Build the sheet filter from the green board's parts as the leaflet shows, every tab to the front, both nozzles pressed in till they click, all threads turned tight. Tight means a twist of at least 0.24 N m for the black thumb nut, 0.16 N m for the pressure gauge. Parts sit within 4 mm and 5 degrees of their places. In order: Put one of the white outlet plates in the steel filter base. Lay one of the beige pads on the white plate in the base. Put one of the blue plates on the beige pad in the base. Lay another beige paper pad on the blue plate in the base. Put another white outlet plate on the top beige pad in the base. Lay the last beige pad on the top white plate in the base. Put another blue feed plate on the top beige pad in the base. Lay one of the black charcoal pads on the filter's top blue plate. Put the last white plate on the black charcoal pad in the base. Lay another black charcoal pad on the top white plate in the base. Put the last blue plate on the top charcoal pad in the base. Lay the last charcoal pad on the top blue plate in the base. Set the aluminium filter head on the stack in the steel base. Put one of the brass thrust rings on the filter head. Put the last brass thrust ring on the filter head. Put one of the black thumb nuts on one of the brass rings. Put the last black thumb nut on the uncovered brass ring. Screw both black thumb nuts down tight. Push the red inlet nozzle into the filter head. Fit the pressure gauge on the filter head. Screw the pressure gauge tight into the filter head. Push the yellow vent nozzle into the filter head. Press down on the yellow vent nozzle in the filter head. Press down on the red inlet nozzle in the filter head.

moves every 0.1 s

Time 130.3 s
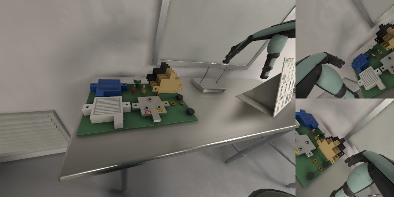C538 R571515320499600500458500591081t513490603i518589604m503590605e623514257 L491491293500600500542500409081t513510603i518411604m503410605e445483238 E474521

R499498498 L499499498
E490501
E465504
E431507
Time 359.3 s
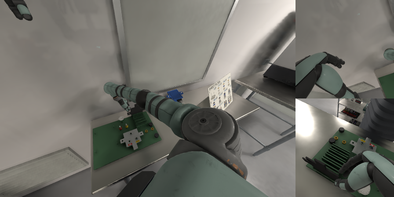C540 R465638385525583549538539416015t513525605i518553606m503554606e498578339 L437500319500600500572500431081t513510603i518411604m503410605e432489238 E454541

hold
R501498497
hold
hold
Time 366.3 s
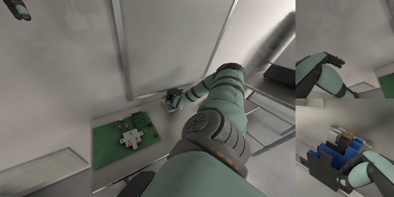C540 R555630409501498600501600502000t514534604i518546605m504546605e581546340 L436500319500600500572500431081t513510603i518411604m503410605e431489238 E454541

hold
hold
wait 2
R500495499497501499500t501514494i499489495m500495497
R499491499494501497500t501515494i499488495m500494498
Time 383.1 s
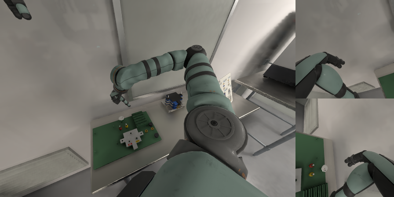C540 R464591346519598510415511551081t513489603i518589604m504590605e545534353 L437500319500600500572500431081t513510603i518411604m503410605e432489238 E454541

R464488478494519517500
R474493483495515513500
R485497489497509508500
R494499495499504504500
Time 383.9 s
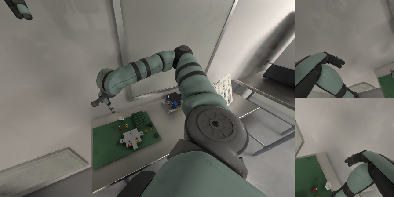C540 R451588339500600500428500569081t513489603i518589604m504590605e535535354 L437500319500600500572500431081t513510603i518411604m503410605e432489239 E454541

hold
hold
hold
hold
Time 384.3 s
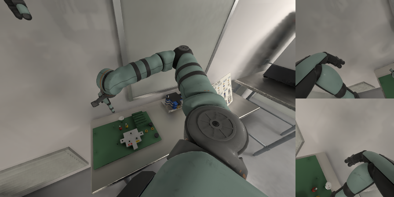C540 R451588339500600500428500569081t513489603i518589604m504590605e535535354 L437500319500600500572500431081t513510603i518411604m503410605e432489239 E454541

hold
hold
hold
hold
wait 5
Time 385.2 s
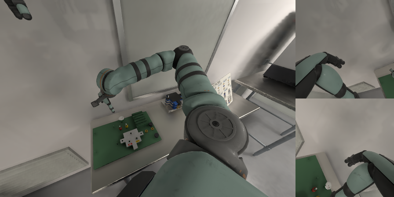C540 R451588339500600500428500569081t513489603i518589604m504590605e535535354 L437500319500600500572500431081t513510603i518411604m503410605e432489239 E454541

B500498494
B501495479
B501491463
B501489455
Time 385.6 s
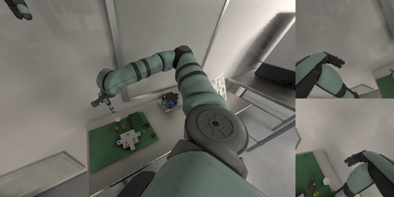C540 R451588339500600500428500569081t513489603i518589604m504590605e536535355 L437500319500600500572500431081t513510603i518411604m503410605e434489240 E454541

B501489458
B501493471
hold
B500499497
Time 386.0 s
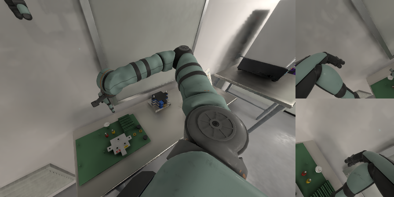C541 R450588338499600499428500569081t513489603i518589604m504590605e533535352 L437500319499600499572500431081t513510603i518411604m503410605e430488236 E454541

B500499498
B500500497
B500499495
B500498493
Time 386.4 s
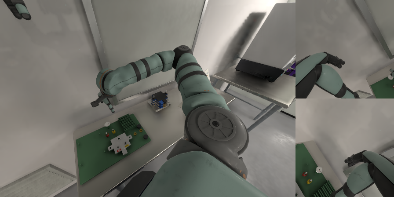C540 R451588339500600500428500569081t513489603i518589604m504590605e536535355 L437500319501600500572500431081t513510603i518411604m503410605e434489240 E454541

B500498492
B500497490
B500497489
B501497488
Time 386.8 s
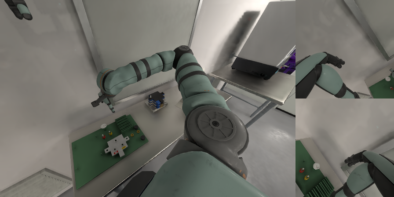C540 R451588339500600500428500569081t513489603i518589604m504590605e534535353 L437500319500600500572500431081t513510603i518411604m503410605e432489238 E454541

B501497487
B500497486
B500497485
B501496484
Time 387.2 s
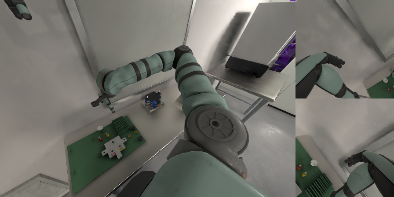C540 R451588339500600500428500569081t513489603i518589604m504590605e536535354 L437500319500600500572500431081t513510603i518411604m503410605e433489239 E454541

B501495484
B500496484
B500496483
B501496482
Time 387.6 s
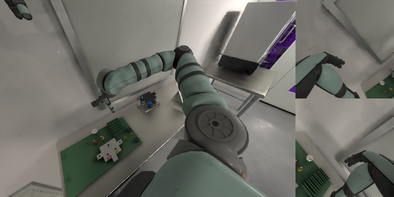C540 R451588339500600500428500569081t513489603i518589604m504590605e535535353 L437500319500600500572500431081t513510603i518411604m503410605e432489238 E454541

B501496482
B500496483
B500495483
B501495483
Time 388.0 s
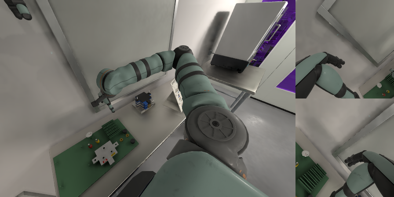C540 R451588339500600500428500569081t513489603i518589604m504590605e535535354 L437500319500600500572500431081t513510603i518411604m503410605e433489239 E454541

B501496484
B500496484
B500496485
B500497486
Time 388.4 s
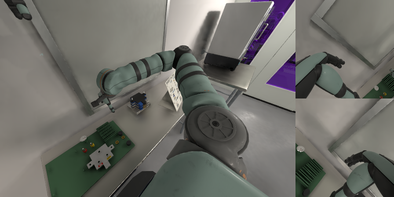C540 R451588339500600500428500569081t513489603i518589604m504590605e535535353 L437500319500600500572500431081t513510603i518411604m503410605e432489238 E454541

B500497487
B501497488
B501497489
B500498490
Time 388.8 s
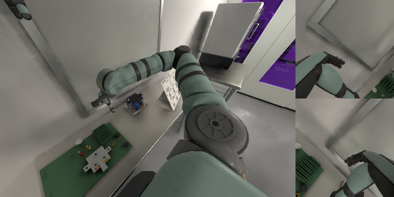C540 R451588339500600500428500569081t513489603i518589604m504590605e535535354 L437500319500600500572500431081t513510603i518411604m503410605e432489239 E454541

B500498491
B500498492
R500498497 B500498494
B500499496
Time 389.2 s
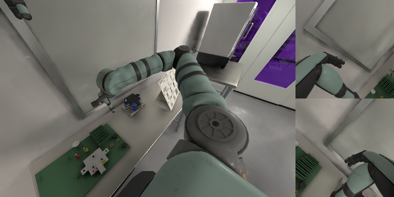C540 R451588339500600500428500569081t513489603i518589604m504590605e535535354 L437500319500600500572500431081t513510603i518411604m503410605e432489238 E454541

B500500497
hold
hold
hold
